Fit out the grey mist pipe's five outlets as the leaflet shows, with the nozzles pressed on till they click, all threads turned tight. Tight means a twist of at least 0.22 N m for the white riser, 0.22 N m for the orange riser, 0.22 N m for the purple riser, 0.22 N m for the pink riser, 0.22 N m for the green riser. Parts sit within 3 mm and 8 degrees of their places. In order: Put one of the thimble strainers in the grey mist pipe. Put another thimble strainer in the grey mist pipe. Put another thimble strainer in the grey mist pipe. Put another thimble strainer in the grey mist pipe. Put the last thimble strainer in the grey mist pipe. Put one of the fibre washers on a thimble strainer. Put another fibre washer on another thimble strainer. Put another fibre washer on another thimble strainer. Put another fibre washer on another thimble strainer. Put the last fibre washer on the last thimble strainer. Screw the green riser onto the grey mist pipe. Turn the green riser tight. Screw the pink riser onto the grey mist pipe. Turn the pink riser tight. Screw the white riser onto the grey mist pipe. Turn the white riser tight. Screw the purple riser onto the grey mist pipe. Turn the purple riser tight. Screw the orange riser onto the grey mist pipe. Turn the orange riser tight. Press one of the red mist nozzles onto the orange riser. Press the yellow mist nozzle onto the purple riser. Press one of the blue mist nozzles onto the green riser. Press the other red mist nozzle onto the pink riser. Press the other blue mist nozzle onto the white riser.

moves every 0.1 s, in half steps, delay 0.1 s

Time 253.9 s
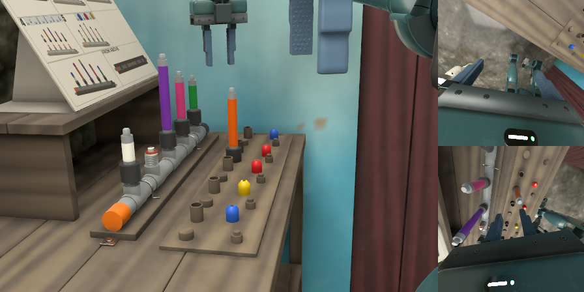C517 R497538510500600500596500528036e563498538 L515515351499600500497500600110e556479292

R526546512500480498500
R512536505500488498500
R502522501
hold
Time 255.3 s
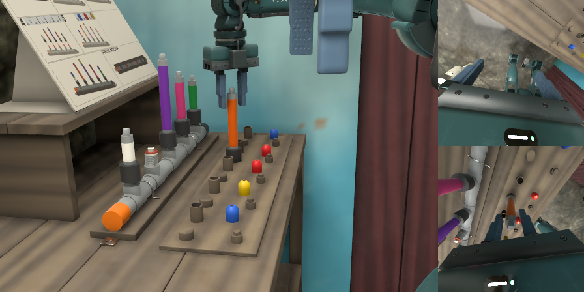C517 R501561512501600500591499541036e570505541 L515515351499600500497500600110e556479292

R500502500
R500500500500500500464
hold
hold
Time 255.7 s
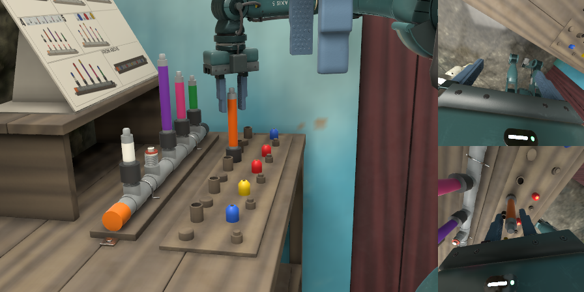C517 R501563512501600500591499541032e570506541 L515515351499600500497500600110e556479292

hold
hold
hold
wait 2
R498480499500498500500
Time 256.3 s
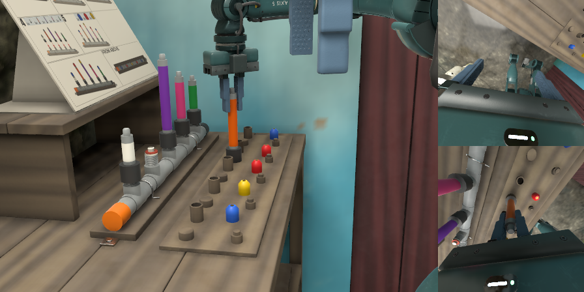C517 R501563512501600500591499541019e570506541 L515515351499600500497500600110e556479292

R495460495500494500500e493482496
R481448482500484500500e477478491
R467444467500474500500e459476484
R461454460500468500500
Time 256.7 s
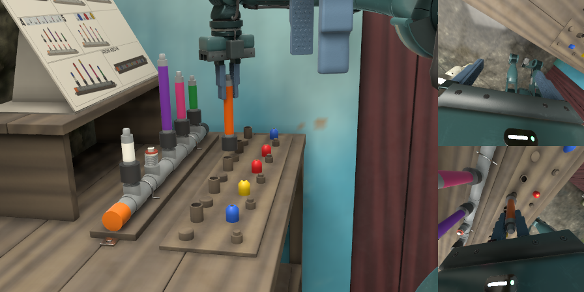C517 R498554509500600500587499549019e568503540 L515515351499600500497500600110e556479292

R461462460500466500500
R464468464500464500500
R462470464500464500500
R465474466500466500500
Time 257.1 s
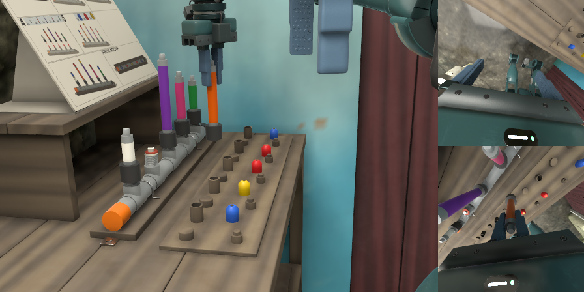C517 R490545501501600500571499570019e557498535 L515515351499600500497500600110e556479292

R466476465500466500500
R466476465500466502500
R465478466500466502500
R465480468500466500500
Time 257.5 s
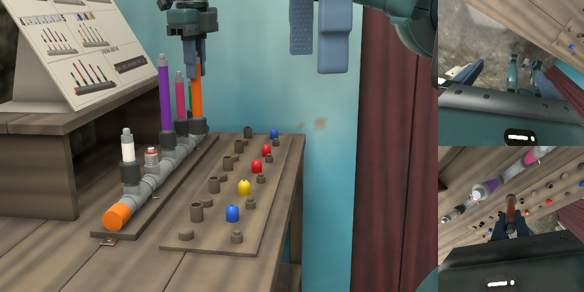C517 R482540493500600501550499587019e548495529 L515515351499600500497500600110e556479292

R466478465500466500500
R464478464500464500500e466480463
R462480464500466500500
R459482461500466500500
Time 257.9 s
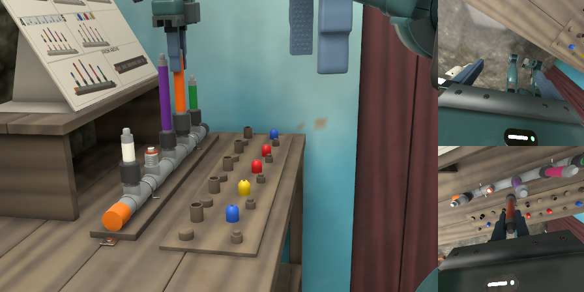C517 R475536486501600500528499596019e540491522 L515515351499600500497500600110e556479292

R456488455500466500500
R453502454500466502500
R454518456500470502500
R467530469500478500500
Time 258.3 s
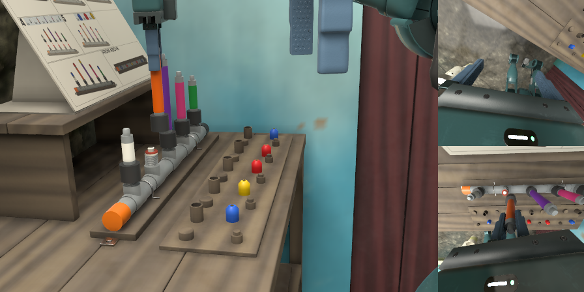C517 R464534476500600501500499600019e531490511 L515515351499600500497500600110e556479292

R483534484500486500500
R493526496
R498514499
R500506500
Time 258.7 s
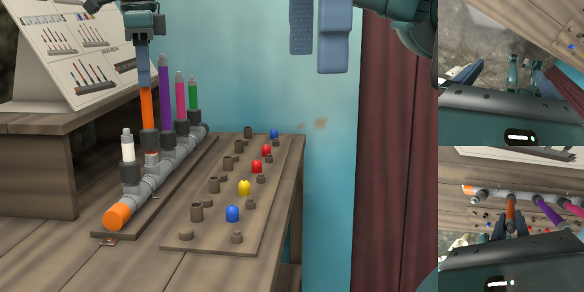C517 R461541472501600501491499600019e527493506 L515515351499600500497500600110e556479292

R502504500
hold
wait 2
R500502500
R500504502
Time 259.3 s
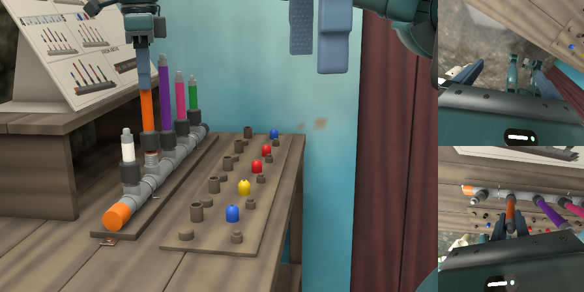C517 R461541472500600501491499600019e527493506 L515515351499600500497500600110e556479292

R502506501
R502508500
R500508498
R500508500
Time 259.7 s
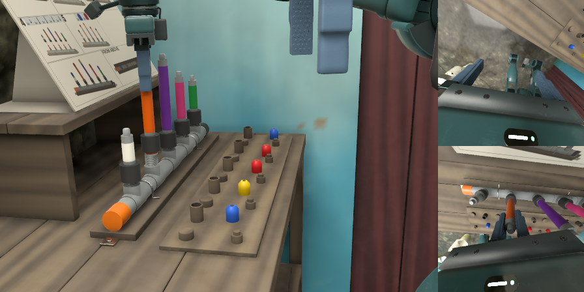C517 R461543472500600501491499600019e527494507 L515515351499600500497500600110e556479292

R500508500
R500510500
R498512499
R498512500
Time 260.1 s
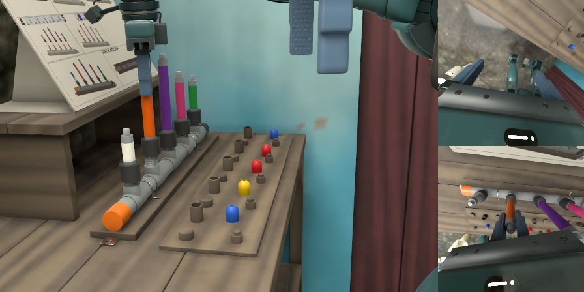C517 R461544472500600501491499600019e527495507 L515515351499600500497500600110e556479292

R500512500
R502510500
hold
hold
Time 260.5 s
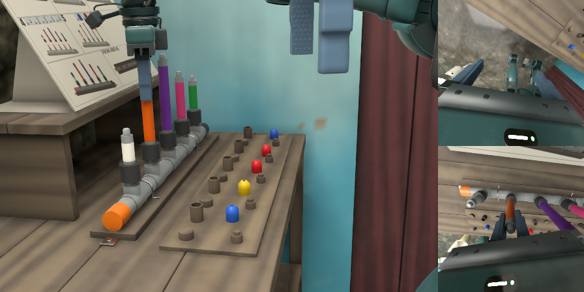C517 R461546472500600500491500600019e527495507 L515515351499600500497500600110e556479292

R500506500500544500500
R500506500500588500500
R500506500500602500500e502492500
R500506500500604500500
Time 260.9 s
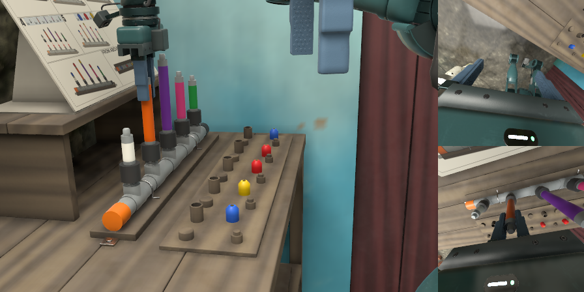C517 R461546472500600500532499595019e527495507 L515515351499600500497500600110e556479292

R500506500500608500500
R500506500498606500500
R500506500500606500500
R500506500500606500500
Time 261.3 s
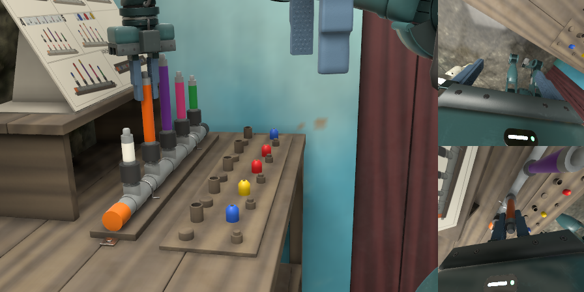C517 R461547472500600501590499544019e527494507 L515515351499600500497500600110e556479292

R500506500498606500500e502492501
R502506500498606500500
R502506500500606500500
R502506500500606500500
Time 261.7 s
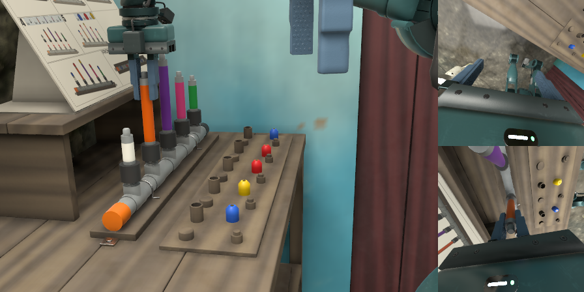C517 R461547472500600501594500466019e527492506 L515515351499600500497500600110e556479292

R502506500498606500500
R502506500500608500500
R502506500500606500500e502492500
R502506500500606500500
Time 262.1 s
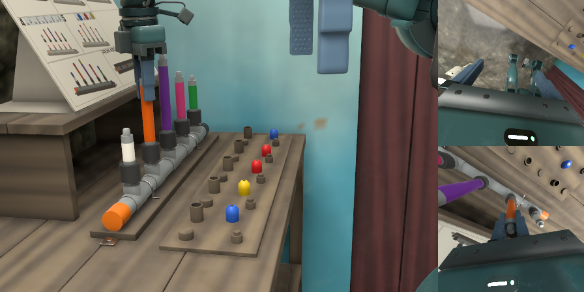C517 R461547472500600500542500409019e527491506 L515515351499600500497500600110e556479292

R502506500500606500500
R502506500500606500500
R502506500500606500500e501488498
R502506500500606500500
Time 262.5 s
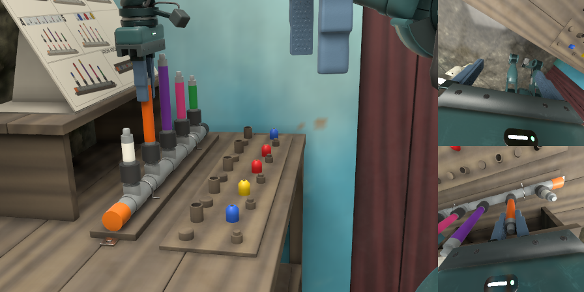C517 R461547472500600500464500407019e528490506 L515515351499600500497500600110e556479292

R500506498500606500500
R500506498500606500500
R500506500500606500500
R500506500500606500500
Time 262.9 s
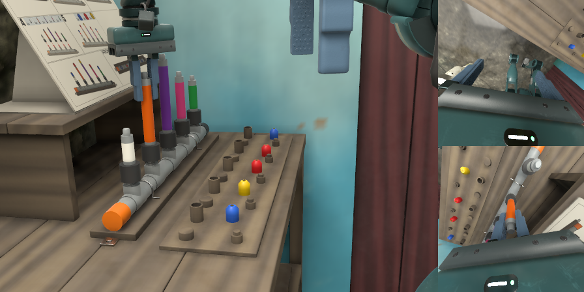C517 R461547472500600500408501460019e528487505 L515515351499600500497500600110e556479292

R500506500500606500500e503488495
R500506500500606500500
R500506500500606500500
R500506500500598500500
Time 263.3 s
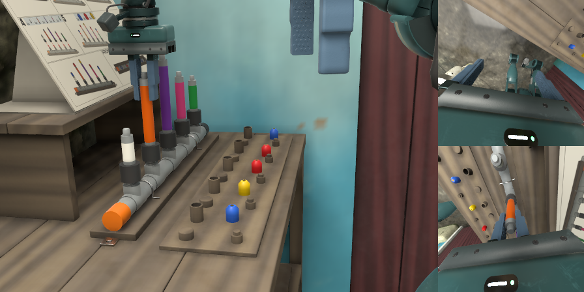C517 R461547472500600500407500538019e528485504 L515515351499600500497500600110e556479292

R500506500500562500500
hold
R500506500500504500500
hold
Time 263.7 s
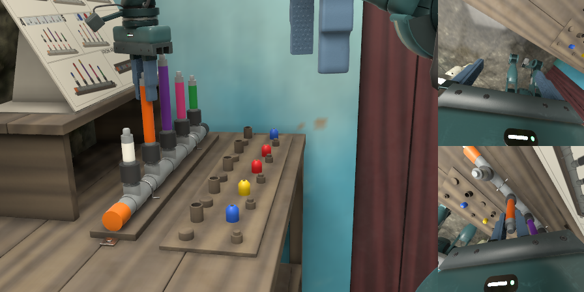C517 R461547472500600500427500569019e529484503 L515515351499600500497500600110e556479292

R500506500500498500510
R500506500500478500500
R500502500500454500500
R500500498500426500500
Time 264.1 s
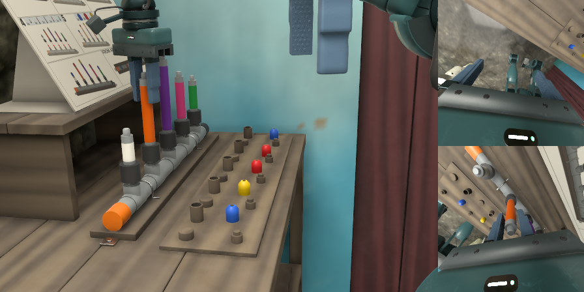C517 R461548472500600500420500560029e528485504 L515515351499600500497500600110e556479292

R500500498500404500500
R500500500500394500500
R500500500500392500500e501504504
R500500500500394500500
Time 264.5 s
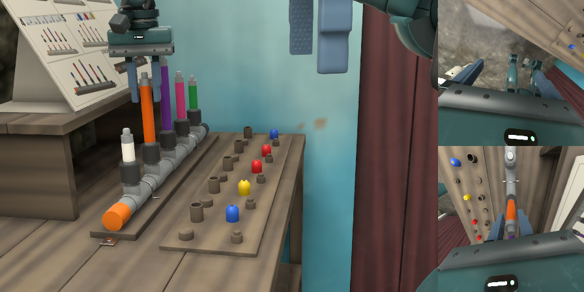C517 R461548472501600500400501492029e528487504 L515515351499600500497500600110e556479292

R500500500500394500500
R500500500500392500500
R500500500500392500500
R500500500500394500500
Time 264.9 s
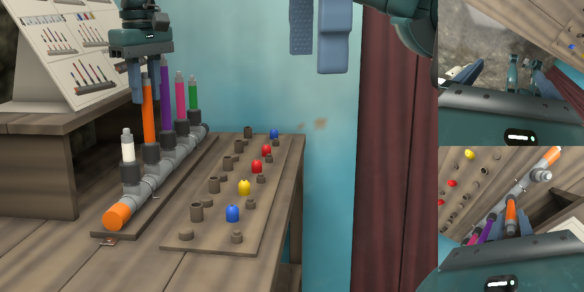C517 R461548472501600500438501422029e528488505 L515515351499600500497500600110e556479292

R500500500500392500500
R500500500500392500500e502500501
R500502500500392500500
R500500500498392500500
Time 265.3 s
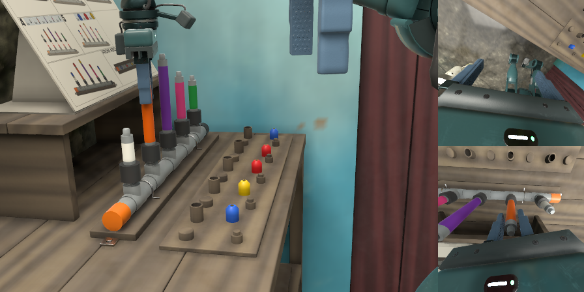C517 R461548472501600501504501400029e528490506 L515515351499600500497500600110e556479292

R500500500498392500500
R500500500500394500500
R500500500500394500500
R500500502500394500500
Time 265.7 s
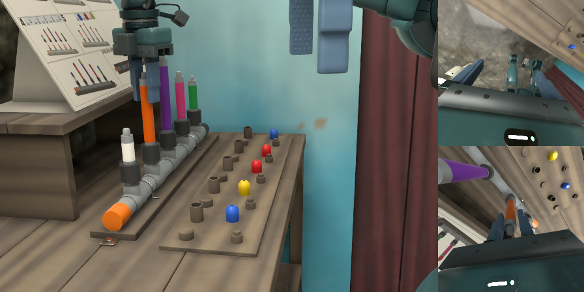C517 R461548472501600500582499442029e527492506 L515515351499600500497500600110e556479292

R500500502500392500500
R500500500500392502500e500500502
R500500500500392502500
R500500500500392500500
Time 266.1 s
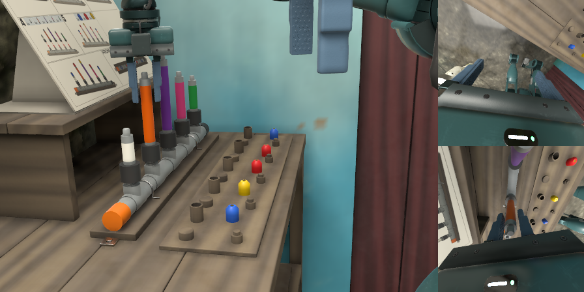C517 R461548472500600500598500520029e527493507 L515515351499600500497500600110e556479292

R500500500500392498500
R500500500500392500500
R500500500500392500500
R500500500500392500500
